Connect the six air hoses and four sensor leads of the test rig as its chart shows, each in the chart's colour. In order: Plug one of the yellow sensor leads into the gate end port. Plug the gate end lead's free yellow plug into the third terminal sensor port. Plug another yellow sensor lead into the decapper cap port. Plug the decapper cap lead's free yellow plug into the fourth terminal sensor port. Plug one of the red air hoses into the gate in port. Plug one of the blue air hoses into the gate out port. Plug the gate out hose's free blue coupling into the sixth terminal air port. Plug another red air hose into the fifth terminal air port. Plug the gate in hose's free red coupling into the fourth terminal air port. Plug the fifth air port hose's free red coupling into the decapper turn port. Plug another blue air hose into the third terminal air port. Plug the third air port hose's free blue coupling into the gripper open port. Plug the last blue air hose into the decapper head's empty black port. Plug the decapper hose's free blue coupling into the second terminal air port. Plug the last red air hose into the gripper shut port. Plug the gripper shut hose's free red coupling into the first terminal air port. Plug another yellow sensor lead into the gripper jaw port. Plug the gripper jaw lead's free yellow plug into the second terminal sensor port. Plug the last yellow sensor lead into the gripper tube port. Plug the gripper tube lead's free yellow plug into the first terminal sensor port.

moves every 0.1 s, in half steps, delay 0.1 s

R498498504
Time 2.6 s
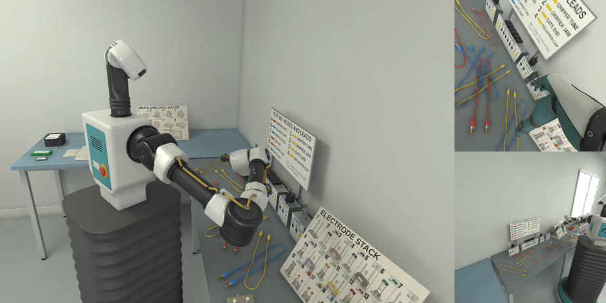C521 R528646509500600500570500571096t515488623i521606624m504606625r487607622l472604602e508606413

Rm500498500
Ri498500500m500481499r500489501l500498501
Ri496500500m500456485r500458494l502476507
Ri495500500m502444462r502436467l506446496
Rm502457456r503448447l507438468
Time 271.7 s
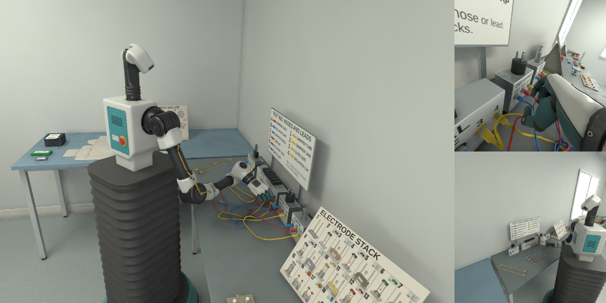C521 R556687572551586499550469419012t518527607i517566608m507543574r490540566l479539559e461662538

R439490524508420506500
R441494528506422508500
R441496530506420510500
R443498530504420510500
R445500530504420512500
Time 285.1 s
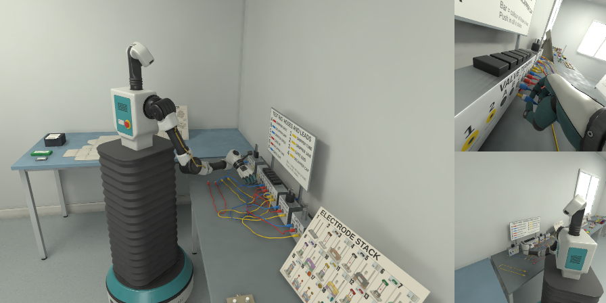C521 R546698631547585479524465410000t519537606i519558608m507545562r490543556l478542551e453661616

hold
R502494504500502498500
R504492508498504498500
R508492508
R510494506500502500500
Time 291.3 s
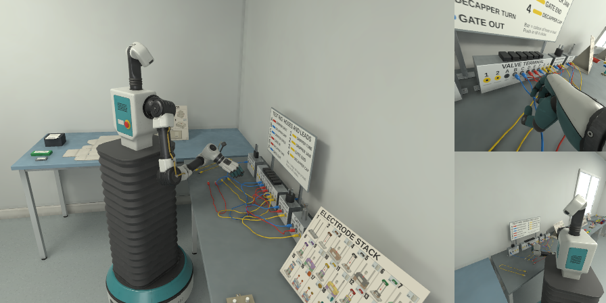C521 R512687639535590527584482449012t518528606i518566608m507543574r490540566l479539560e426661580

R384506512509430516500
R388512512507432516500
R394520512505434516500
R408528513505440516500
R422534515502448514500
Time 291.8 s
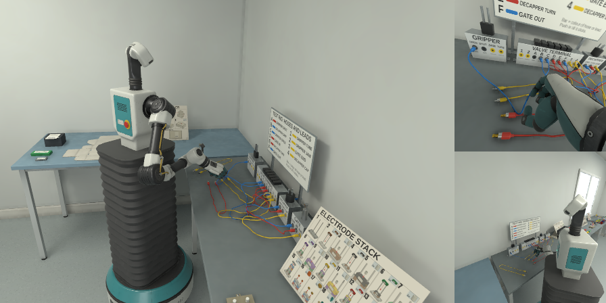C521 R488691642507591541600494495012t518528606i518566608m507543574r490540566l479539560e414645557

R445536516500460510500
R463536517500472506500
R481530515500484504500
R490520510
R496510506
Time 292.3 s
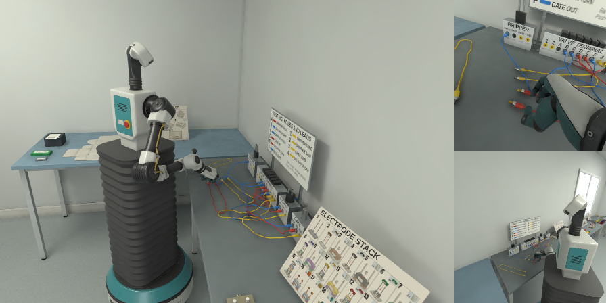C521 R479699644494591542599499517012t518528606i518566608m507543574r490540566l479539560e409644557

R498504504
hold
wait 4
R500498506
hold
hold
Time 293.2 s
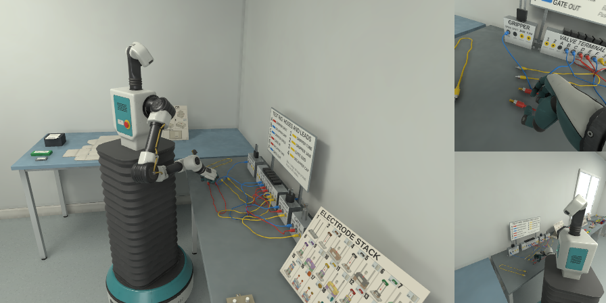C521 R478699645494591542599499517012t517528606i518566608m507543574r490540566l479539560e408645558

hold
R498510514500498500500
R497520524
R495532530502498500500
R495534526500498500500
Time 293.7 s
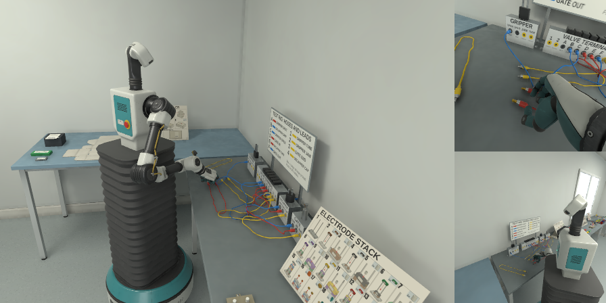C521 R478703648493590542598499517012t518528606i518566608m507543574r490540566l479539560e405649564

R496536514
R498530504498500502500
R498520500498500502500
hold
R500504502
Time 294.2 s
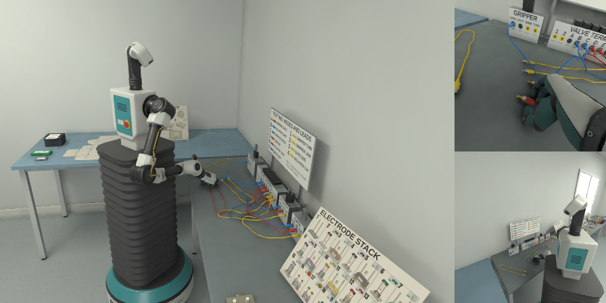C521 R478709650492591542598500518012t518528606i518565607m507543574r490540566l479539560e403652568

Ri499501500
Rt500505501i500496501
hold
hold
Ri500495500
Rt499502500i501495500
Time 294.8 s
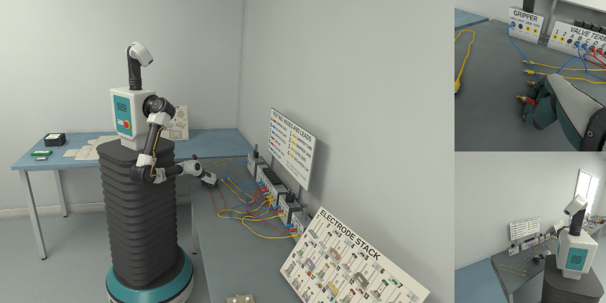C521 R478709650492591542598500518004t519532607i518560608m507543574r490540566l479539560e403652568

Ri501495500
Rt499503500i501495500
R498504502t499503498i500497498r500500499l500500499
Rt501511494i502489494m500500498r500500497l501501498
Rt502519488i504483487m500500497l501500497
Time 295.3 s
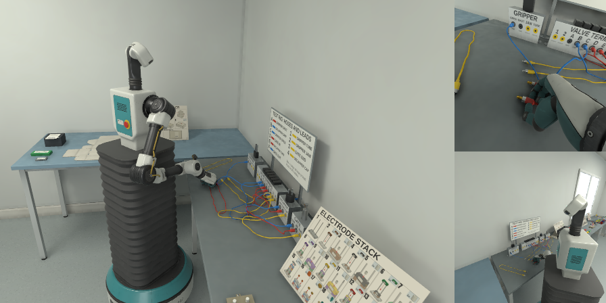C521 R478709650492591542598500518001t518534605i519557607m507543574r490540565l479539559e403652568

Rt502520488i504482487m500500497r500500497l501501497
Rt502521488i504480487m500500497r500500497
Ri504481488m500500497r500500497l501500498
Rm500500497r500500497l500500498
Rm500500497r500500497l500500498
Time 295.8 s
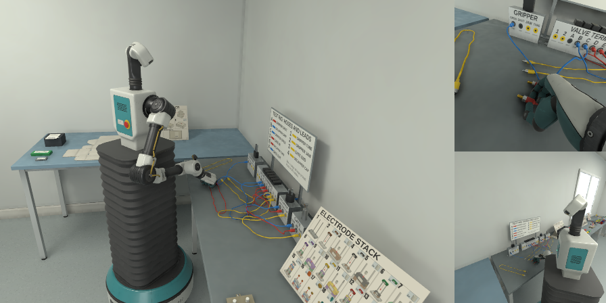C521 R478709650492591542598500518000t518535605i519556606m507543569r490540561l479539555e403652568

hold
Rm500500497r500501497l500501498
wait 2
R498496500m500501498r499501499l500501498
R498488500
R498480502
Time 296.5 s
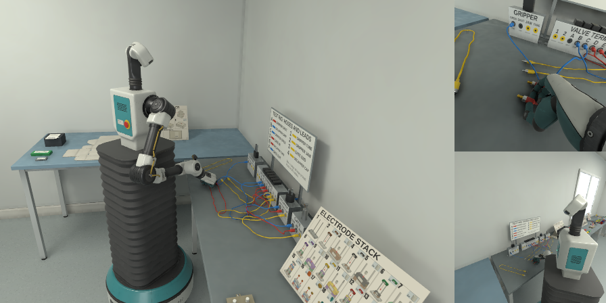C521 R477709649492591541598501518000t518535605i519557607m507544564r490541557l478541551e403651567

R500472504t502517490i503484490m500501498r500501499l500501499
R500460504t501512493i502487493r500501498l500501499
R502448504t501508496i502491496
R506438512r500502499
R515438519t501509496i500490495r500501500
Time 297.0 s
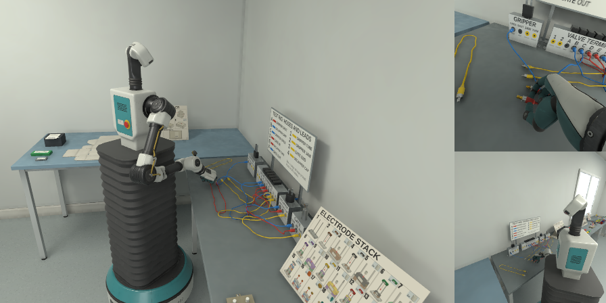C521 R478700650492591541598500518001t518535606i521557608m507545562r490542555l478542550e405650565

R521448529
R523464531
R517480525
R509488516
hold
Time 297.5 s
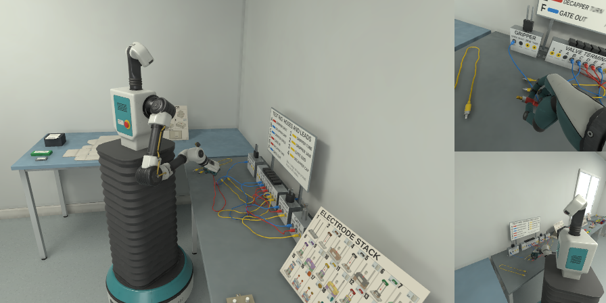C521 R482691655492591541598501518001t518534606i520557608m507545562r490543555l478542550e411654569

hold
R500498502
hold
hold
R506494512500502500500t502510495m500500501l501499501
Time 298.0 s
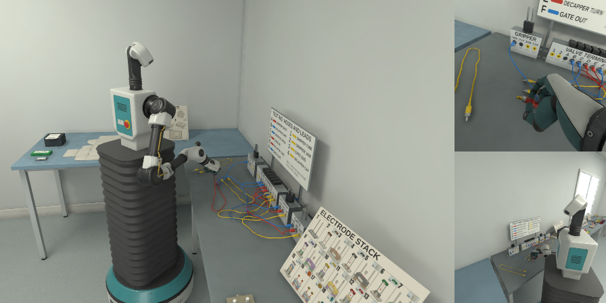C521 R482691655492591541598501518001t518534606i520557608m507545562r490543555l478542550e411654569

R517488521502508500500
R531484537504520506500
R546482548504534514500
R560482560505548522500
R570486566503558526500
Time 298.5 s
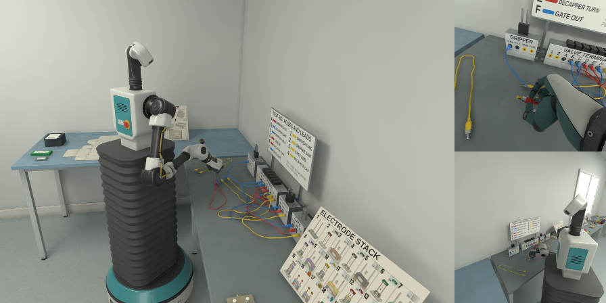C521 R491688664494589546600508498001t518534606i520557608m507545563r490543555l478541551e416663585

R580490567503566528500t503511495i501489494
R587494569503570528500t503513493i501487492
R579498569503574526500t503515492i501485490
R569502574503576522500t502518490i500483488
R551510576503576518500t502519489i502482487
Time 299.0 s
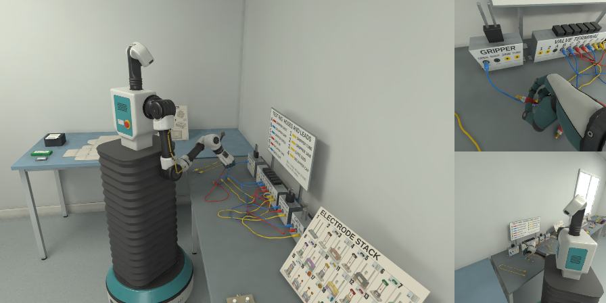C521 R510687680502586550578530445001t520535606i519556607m507545563r490543555l478541551e432667621

R543514579501576516500t503521487i504481486
R541520571498574510500t503519489i504482488
R544524558496570506500t502520488i504482487
R548528542498562502500t501519489i504483488
R547524530500550500500i504482487
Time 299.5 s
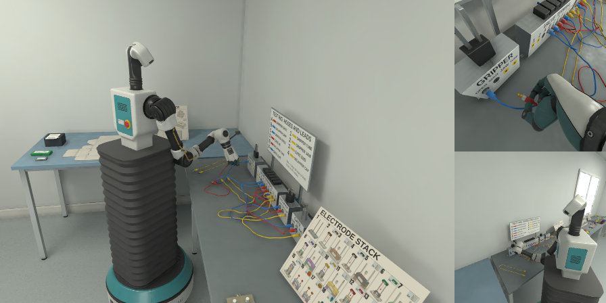C521 R523693696523588542531534411001t521535605i519556607m507545563r490543555l478541551e443658647

R545522518502536498500t501520488i504481486
R536516513502526498500
R526510507502516498500t501519489i504482487
R518504503502508498500t501515493i503486491m500500499l500501499
R508502502t500510496i502490494m500501498r500501499
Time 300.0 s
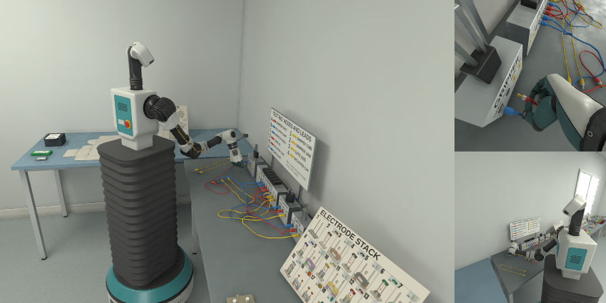C521 R531697699532587537513535407001t520535606i519556607m507545563r490543555l478542551e451651654

R502500500t500508496i502491495m500500499
R498498500t500509496
Rm500500501r500500501l500500501
hold
hold
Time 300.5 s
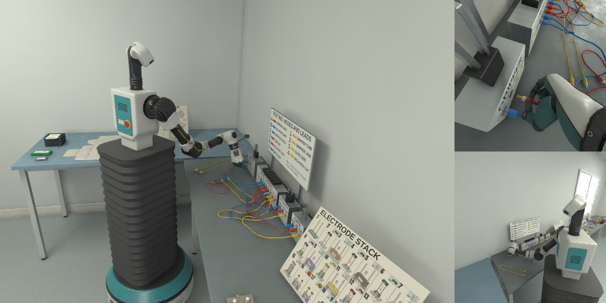C521 R532698699533587537512535407002t520534606i519556608m507545562r490544555l478543550e451651654

hold
hold
R496494496
hold
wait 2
R502494498502492496500
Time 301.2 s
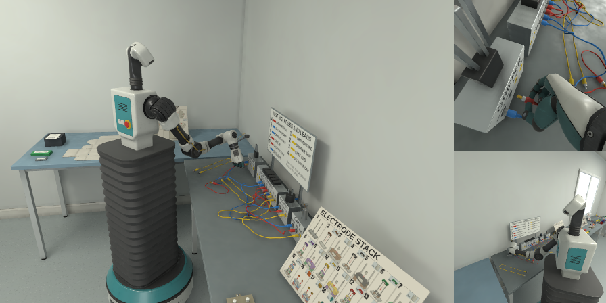C521 R532697698533587537513535407002t519534606i519556608m507546562r490544556l478543551e451651653

R508492498504486494500
R510492498502486494500
R512494500
R510496502
R508496502
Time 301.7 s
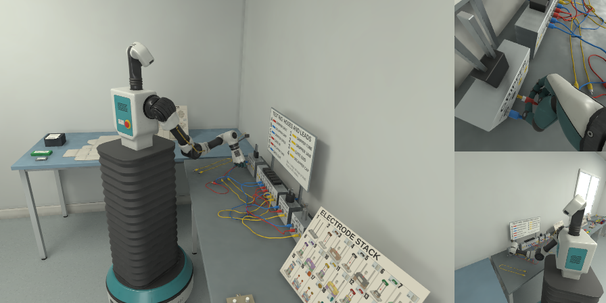C521 R535697698532585541520536409002t519534606i519556608m507546562r490544556l478543551e452652652

R506496502
R508494502500502500500
R512492504500506502500
R512492504500510504500
R514492504500512504500t502511495i501489493l501499500
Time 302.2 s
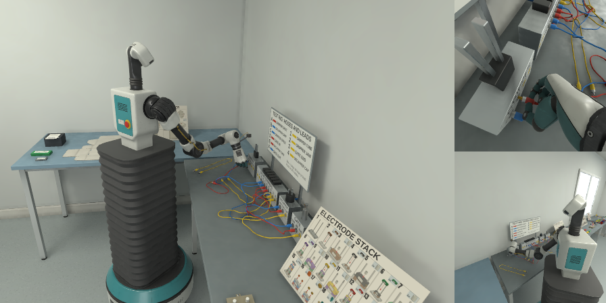C521 R537696699532586540517536408002t518534606i519556608m507546562r490544556l478543551e455650654

R518492505500514504500t503513494i502487492
R518492505498514504500t503515492i503486491
R520492505498512504500t504517490i504484489
R518490503t505519489i504482488
R518490503500504500500t506521487i505481486
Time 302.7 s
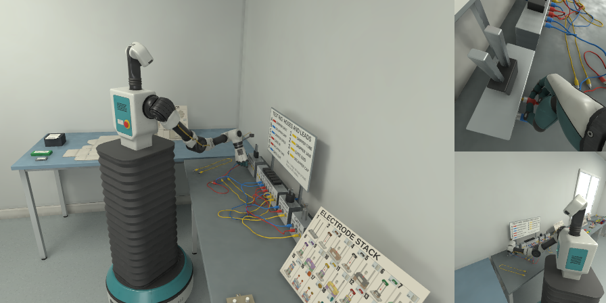C521 R539696700533588536507535407001t517535606i519556607m507546562r490544556l478542551e459644658

R516492503t504521487
hold
hold
R514492502
hold
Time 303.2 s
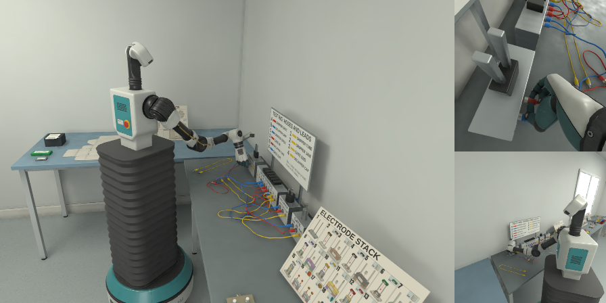C521 R539696700533588535506536407001t515535605i519557607m507546562r490544556l478542551e459644658

hold
R516494503500498498500
R518494503
R520494503502498498500
R518496503
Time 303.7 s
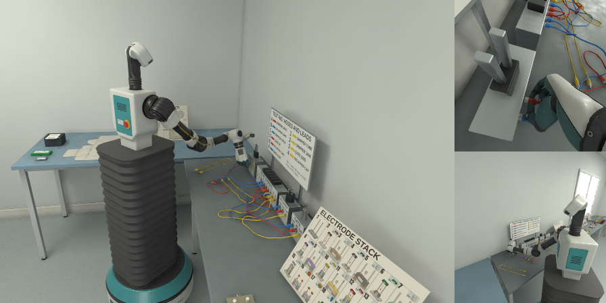C521 R540696700533587536507536407001t514536605i519557607m507546562r490544556l478542551e459644658

R518496501
R518494499
R518494501
hold
R516492503
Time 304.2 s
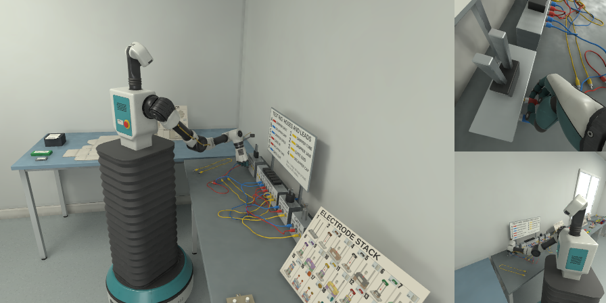C521 R540696700533587536507536407001t514536605i519557607m507546562r490544556l478542551e459644658

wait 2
R512492502
R514494502500498498500
R508494500500490496500
R502496496500484494500
R494496494502482492500
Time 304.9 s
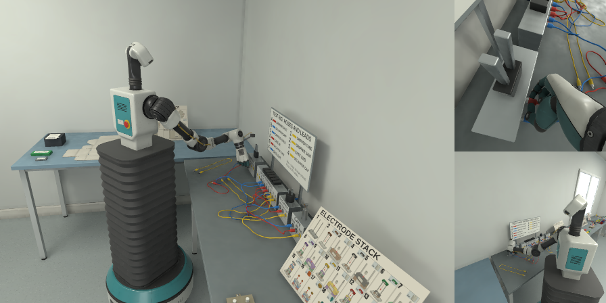C521 R541696700533586538512536407001t515535605i519557607m507546562r490544556l478542551e458646656

R490496494502484494500t504516491i503485491
Rt500506497i501494497
R496496496500494498500t499499500i500501500
R498496498t498497499i499503500
Rt499495499i500505500
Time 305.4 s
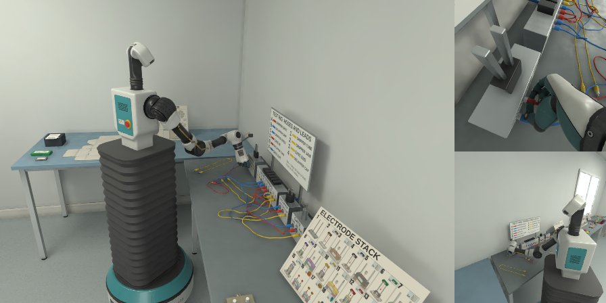C521 R540696699533585541520536409003t516534607i518558607m507546562r490544556l478542551e456649653

Rt500495499i499507500m500499505r500498503l500499504
R498494498t502496500m500499506r500499503l500499503
R498492498t502500501i499502500m500498508r500499505l501498506
R496486496m499499507r500499503l500500503
R494478492r500497504l500500503
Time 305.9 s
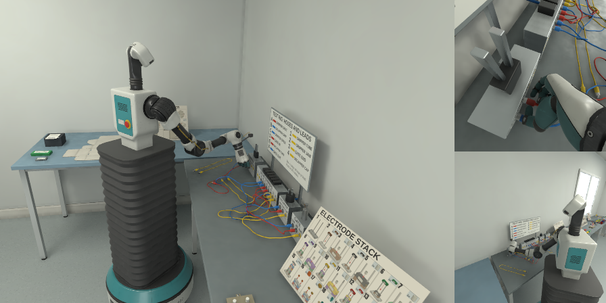C521 R540696699533585541521536409010t517529606i518564607m507544569r490542560l478540555e456649653

R492470488500498500500t501499500i500502500m500500503r500498504l500500502
R481466483498490500500m500500502
R469466477496476498500r500500502
R457472472494456496500t500499500r500500502l500500501
R453476468492436494500
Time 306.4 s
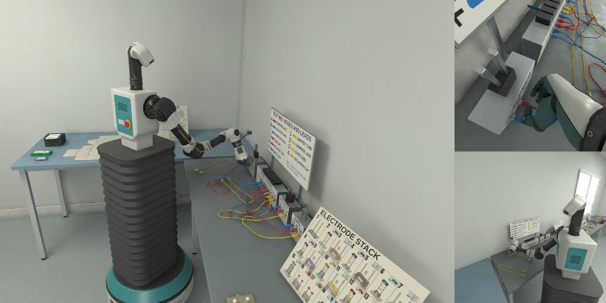C521 R536690695529586543530534411011t518528606i518566607m506543574r490540565l478540558e451655647

R451482466490424494500
R451488464490420492500
R449494464492422490500l501499501
R449498462494420488500
R449500462496420488500
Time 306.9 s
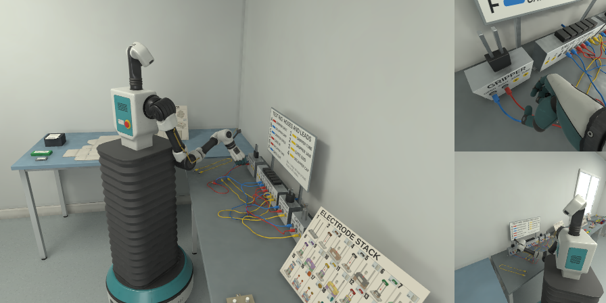C521 R524687687505588547579525444012t517528606i518566607m506543574r490540566l479539559e441664626

R451500464496420488500
R451500464498422488500
R451502464500420488500
R449502464502420488500
R449502466502420488500
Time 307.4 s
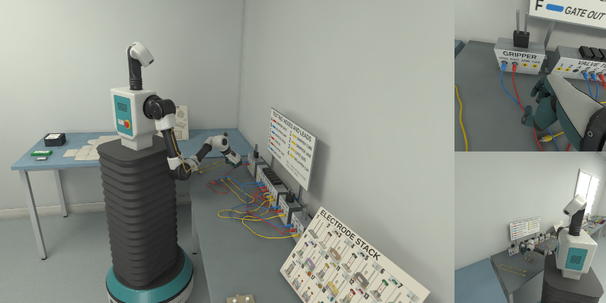C521 R511688678484590541599515504012t517528606i518566607m506543574r490540566l479539560e441663596

R449500466504420490500
R451500468506422490500
R453502468508424492500
R455502470508426492500
R459502471508434494500
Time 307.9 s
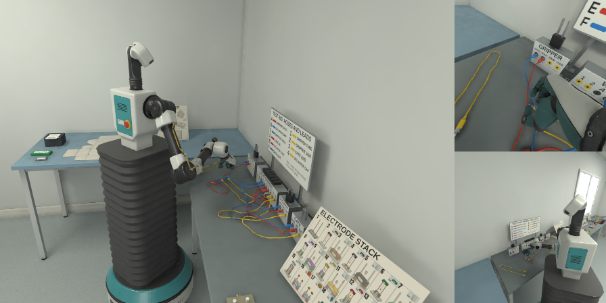C521 R498689669469591529576505565012t517528606i518566608m506543574r490540566l479539560e455644567

R465500477506446496500
R471502479504464498500
R473500483504478500500
R482500489502490500500
R488498494500494500500
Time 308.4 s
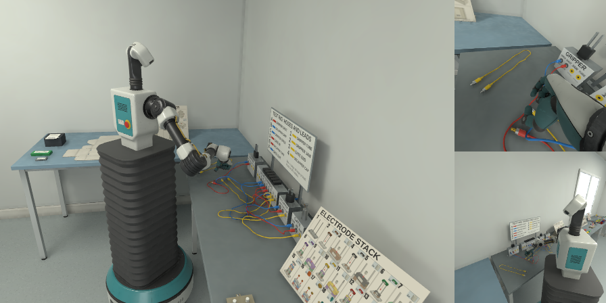C521 R490690663463591521549500587012t517528606i518566608m506543574r490540566l479539560e464630559

hold
hold
hold
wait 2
R500500504
hold
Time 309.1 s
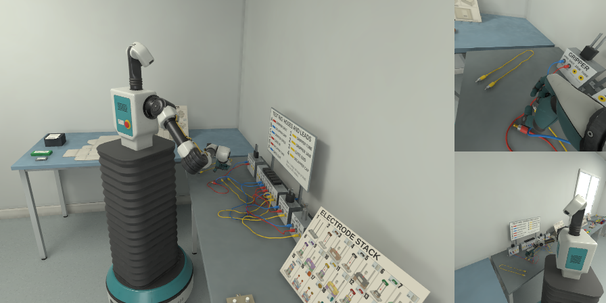C521 R489690662463591520548500588012t517528606i518566607m506543574r490540566l479539560e464629559

R500500504
hold
hold
hold
B498498500
B493493499
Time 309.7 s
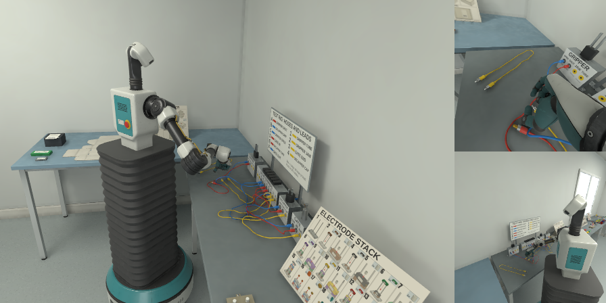C521 R490690662463591520548500588012t517528606i518566608m506543574r490540566l479539560e464630559

B487485499
B483479499
B481477498
B483481498
B488487499
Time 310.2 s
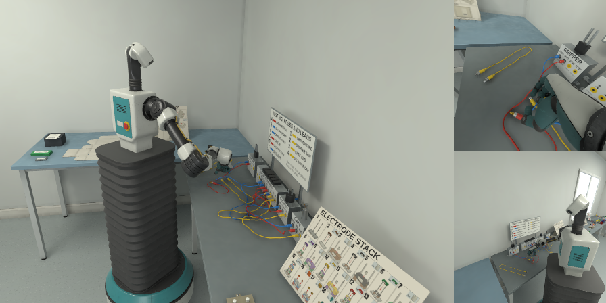C521 R493690648463591521548500588012t517528606i518566607m506543574r490540566l479539560e466629546

hold
hold
hold
hold
hold
